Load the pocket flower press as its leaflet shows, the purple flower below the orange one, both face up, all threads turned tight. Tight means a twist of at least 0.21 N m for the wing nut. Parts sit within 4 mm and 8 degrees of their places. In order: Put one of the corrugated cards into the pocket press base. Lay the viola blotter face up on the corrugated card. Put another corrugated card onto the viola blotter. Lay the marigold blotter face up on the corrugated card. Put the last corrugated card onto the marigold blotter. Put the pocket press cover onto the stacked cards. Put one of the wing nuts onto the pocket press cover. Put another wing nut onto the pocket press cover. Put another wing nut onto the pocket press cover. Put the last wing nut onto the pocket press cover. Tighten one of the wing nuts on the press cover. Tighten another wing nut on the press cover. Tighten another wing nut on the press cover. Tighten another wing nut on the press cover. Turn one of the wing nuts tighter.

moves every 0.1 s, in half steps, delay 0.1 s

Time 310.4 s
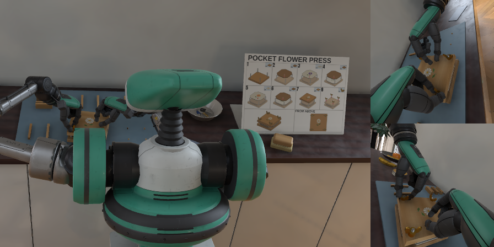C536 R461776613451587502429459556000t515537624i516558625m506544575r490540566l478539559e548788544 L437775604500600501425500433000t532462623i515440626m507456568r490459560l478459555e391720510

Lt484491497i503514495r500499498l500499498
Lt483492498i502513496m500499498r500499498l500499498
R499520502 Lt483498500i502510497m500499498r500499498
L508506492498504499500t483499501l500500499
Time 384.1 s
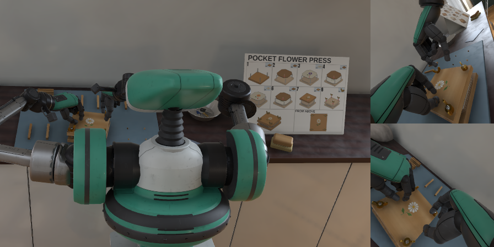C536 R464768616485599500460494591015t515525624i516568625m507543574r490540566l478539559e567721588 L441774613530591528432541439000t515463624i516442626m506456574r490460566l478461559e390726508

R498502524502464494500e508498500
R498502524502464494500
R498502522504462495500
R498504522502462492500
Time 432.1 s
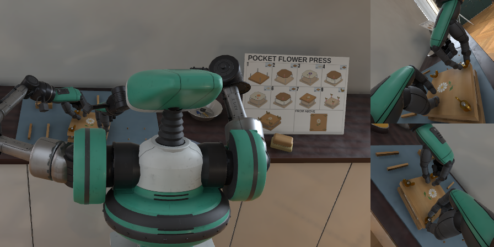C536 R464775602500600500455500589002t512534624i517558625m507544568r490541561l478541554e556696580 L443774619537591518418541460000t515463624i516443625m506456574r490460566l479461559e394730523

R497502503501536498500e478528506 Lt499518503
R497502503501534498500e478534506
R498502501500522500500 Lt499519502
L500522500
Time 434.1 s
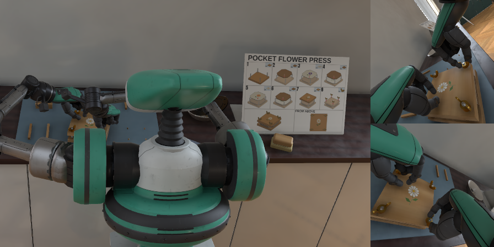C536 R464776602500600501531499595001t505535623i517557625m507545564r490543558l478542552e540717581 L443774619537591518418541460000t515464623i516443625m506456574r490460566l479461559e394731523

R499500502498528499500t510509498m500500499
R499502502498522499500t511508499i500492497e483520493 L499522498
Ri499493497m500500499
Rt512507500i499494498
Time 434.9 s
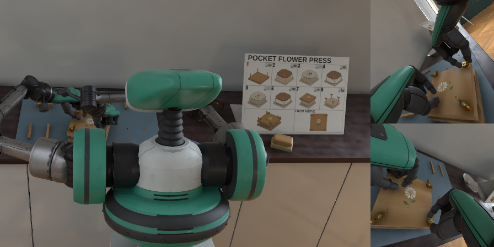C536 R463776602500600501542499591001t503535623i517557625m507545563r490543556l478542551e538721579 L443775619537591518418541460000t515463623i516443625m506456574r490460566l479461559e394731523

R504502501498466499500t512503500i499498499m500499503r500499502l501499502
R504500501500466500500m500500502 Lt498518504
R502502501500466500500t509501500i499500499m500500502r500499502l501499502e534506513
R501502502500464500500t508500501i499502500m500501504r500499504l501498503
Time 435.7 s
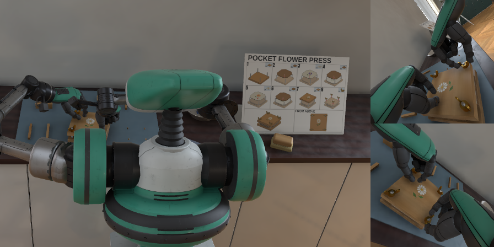C536 R464775602500600500494500600010t514529625i515564625m507543573r490541562l478539558e550723585 L443774619537591518418541460000t515463624i516443625m506456574r490460566l479461559e394731523

R498474501500498500500t503494500i500506500r500500502
R498472501t500499500i500500501r500500502l500500501
R499482502t498501500i500498500
Rt498502500
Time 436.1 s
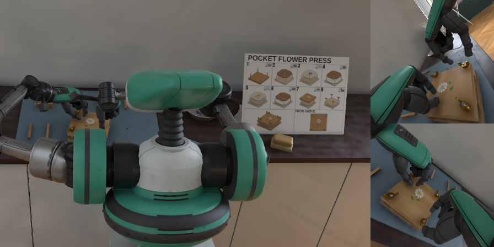C536 R464769602500600501493499600019t516523624i515570626m506543574r490541565l478539560e552721585 L443774619537591518418541460000t515463624i516443625m506456574r490460566l479461559e394730523

Rr500499501 Lt499519502
Ri500499500
R497502503t500501500i500498500
R498496506500494500500t500504499i500496499r500500499l501500499
R501492511500486500500t500501500i500499500r500501500l501500500
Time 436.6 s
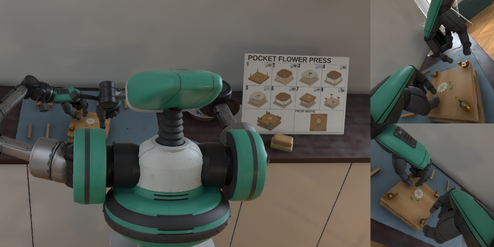C536 R464769602500600501493499600017t515525624i515569625m506543574r490540566l478539560e552721585 L443774619537591518418541460000t515464623i516443625m506456574r490460566l479461559e394731523

R501494519500478500500t500504499i500497499
R499498525498470499500t501507499i501493499m500500497r500500498l500500498
R498502529498464499500t500499500i499500500m500500501r500499500l499500500
R500504531500464500500i499503501m500500501r500500501l500500501
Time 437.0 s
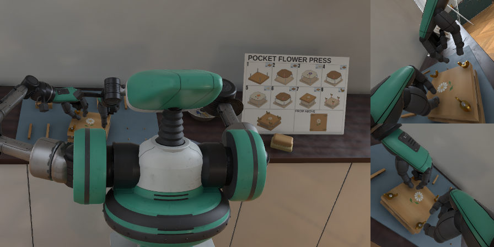C536 R464768606501600500474500597008t516531623i516564624m506543572r490540565l479539559e558721587 L443774619537591518418541460000t515464623i516443625m506456574r490460566l479461559e394731523

R500504529499464502500
R498502529499462502500e530504504 Lt499518504
R498502529499462502500e526502503
R500502531500464500500
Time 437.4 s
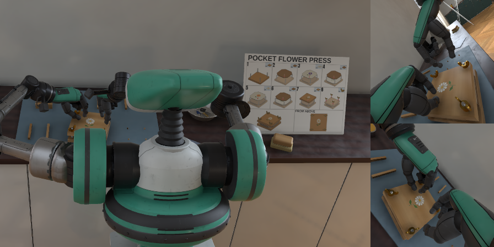C536 R464768612500600501448500585014t515526624i515568625m506543574r490540566l479539560e564722587 L443774619537591518418541460000t515464624i516443625m506456574r490460566l479461559e394730523

R500504529500464500500
R498504531499464502500
R498504529498462501500
R500502529498462499500
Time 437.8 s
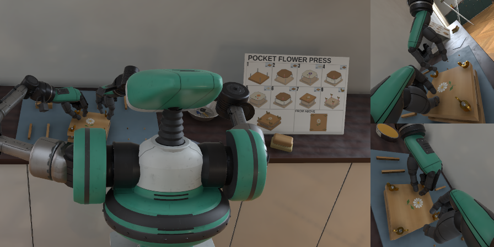C536 R464768618500600501427500568014t515526624i515568625m506543574r490540566l479539560e567725588 L443774619537591518418541460000t515463624i516443625m506456574r490460566l479461559e394730523

R500504531500464500500
R498502531500464500500
R498502529499464502500
R499502527499466502500
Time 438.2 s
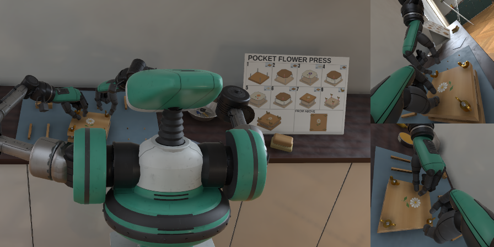C536 R465768624501600500411501546014t515526624i515568625m506543574r490540566l479539560e566728588 L443774619537591518418541460000t515463624i516443625m506456574r490460566l479461559e394730523

R498504522500472500500
R498504516500480500500 Lt498519502
R497502510500490500500
hold
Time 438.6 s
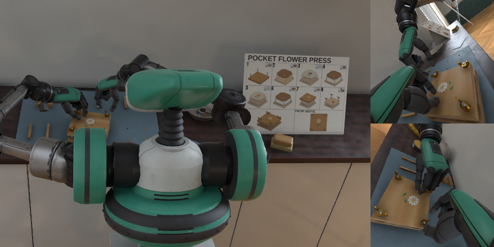C536 R465769628500600500404500529014t515526624i515568625m506543574r490540566l479539560e564730587 L443774619537591518418541460000t515463624i516443625m506456574r490460566l479461559e394730523

hold
R499502502500500500500 Lt498519503
hold
R499504502t500502500i500497500e504494501
R501518502i500497499l500500499
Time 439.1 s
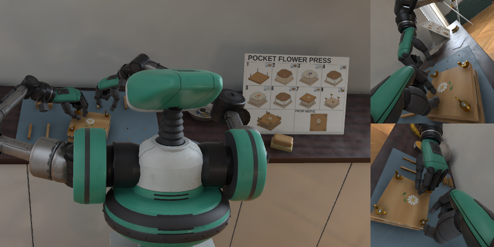C536 R465769628500600500404500528014t515526624i515568625m506543574r490540566l479539560e564730587 L443774619537591518418541460000t515464623i516443625m506456574r490460566l479461559e394730523

R503530503t501511498i502488497m500501498r500500498l500500498
R501534502t500503500i500497500m500501500r500500499l500500499
R499530502t500504499i500496499m500501500r500500499
R499518502500514500500t499497501i499504501m500500502r500500501l500500501 Lt499519504
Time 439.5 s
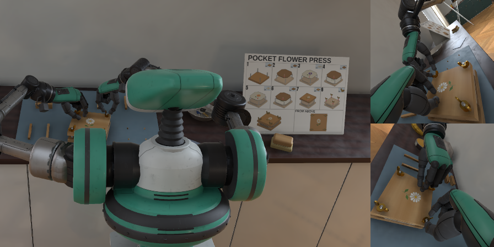C536 R465773628500600500404500528004t516533623i516560624m506544573r490540565l479539559e564731587 L443774619537591518418541460000t515464623i516443625m506456574r490460566l479461559e394730523

R499506502500528500500t500501501i500499501
R499502502500534500500i499504501
R498502501500536500500t500504500 Lt499519503
R498502501500536500500t500509497i501491497m500500499r500500499l501500499e499482502
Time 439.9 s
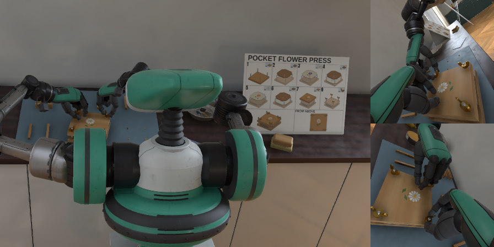C536 R465776628500600500410500543006t515533624i516562625m506544575r490540566l478539560e566731588 L443774619537591518418541460000t515463624i516443625m506456574r490460566l479461559e394730523

R498502501501536498500t502519493i503479493m500500497r500500497l501500497
R497502503501536498500t504527489i505473489
R497502503500536500500t503518494i503483494m500500497r500500497l501500497
R498506499498534499500t503507498i501493498m500500497r500500497
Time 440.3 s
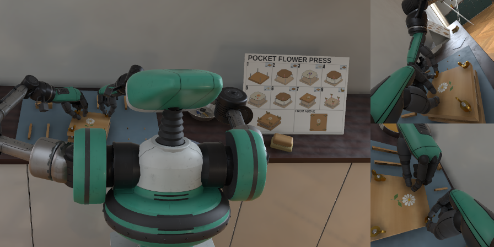C536 R465775628500600501425499566000t513541622i517554623m506544572r490540564l479539557e565728588 L443774619537591518418541460000t515463624i516443625m506456574r490460566l479461559e394730523

R499506502499534498500t504508497i501492497m500500497r500500497l500500498
R499508502501536498500t505509496m500500497r500500497l500500498 Lt499519502
R499508502501536498500t505509497m500500497r500500497l500500498
R501508502499536498500t506508497m500500497l500501498e476490496
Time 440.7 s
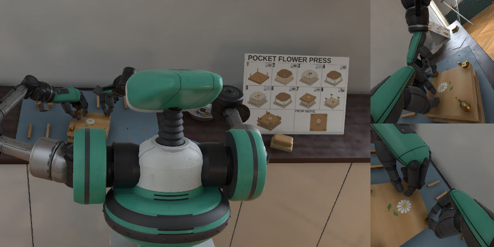C536 R464775628500600501444499583000t511541622i517553623m506544569r491540560l479539554e562726587 L443774619537591518418541460000t515463624i516443625m506456574r490460566l479461559e394730523

R501508502499534498500t506507498i501494497m500500497r499501498l500501498e476490496
R501508502499522498500t507505499i501495498m500500497
Rt507504499i500496498m500500497r500501499l500501499
Rm500501498r500501499
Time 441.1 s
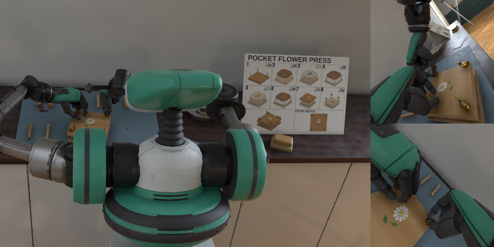C536 R464775628500600501464499593000t508542621i517553623m506544565r490541558l479540552e558725587 L443774619537591518418541460000t515463623i516443625m506456574r490460566l479461559e394730523

Rl500501499
R503508503501504498500r500501499
R503508503501516498500t508505499i501495498r500501499
R503508503499530498500t509506499i501494498r500502499 Lt499519504
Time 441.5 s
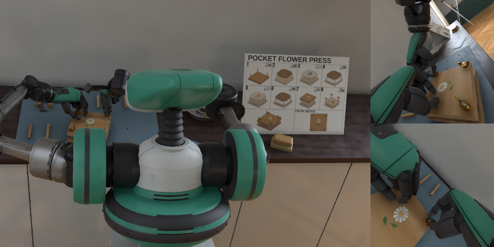C536 R464775628500600501468499595000t507542621i517553623m506545563r490542556l478541551e557725586 L443774619537591518418541460000t515463623i516443625m506456574r490460566l479461559e394730523

R503508503499536498500
R502508501499536498500
R502508501499536498500t509505499
R503508503501538498500t510503499i499497498
